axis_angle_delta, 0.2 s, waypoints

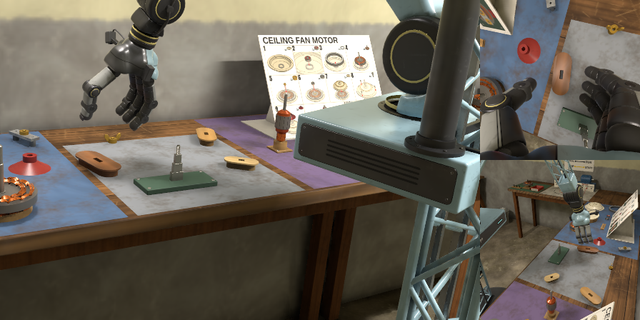R 678 218 133, 34 15 -93, -5 -98 -18, 87, tips 0 -57 176, 30 53 178, 0 53 178, -30 53 178. Camera -452 1152 540, 59 -74 -32, -75 -65 10

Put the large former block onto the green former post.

position: 0.0 0.7 -2.2; rotation: -0.59 0.77 -0.24 4.2; thumb: 0.0 0.1 0.0; index: 0.0 0.1 0.0; middle: 0.0 0.1 0.0; ring: 0.0 0.1 0.0
